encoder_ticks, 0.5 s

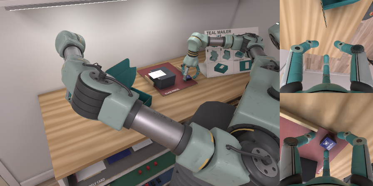R joints 90 75 -94 102 -123 104 22, 430 -461 27, 0 0 -100, -89 45 0, 68, tips 0 -42 146, 36 21 147, -37 21 146. L joints 111 21 -111 57 -102 111 -164, 620 196 169, -3 0 -100, -94 -35 3, 48, tips 0 32 146, 28 -16 147, -27 -16 147. Torso joints 259. Base. Camera 117 521 650, 45 -65 -62, -81 -59 3
3077,2899,980,3210,643,3233,2295,68,0,-42,146,36,21,147,-37,21,146,3307,2286,781,2692,890,3313,183,48,0,32,146,28,-16,147,-27,-16,147,259,0,0,2048

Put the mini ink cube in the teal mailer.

3075,2899,980,3211,643,3230,2297,44,0,-30,146,25,15,147,-27,15,146,3307,2286,781,2692,890,3313,183,48,0,32,146,28,-16,147,-27,-16,147,259,0,0,2048
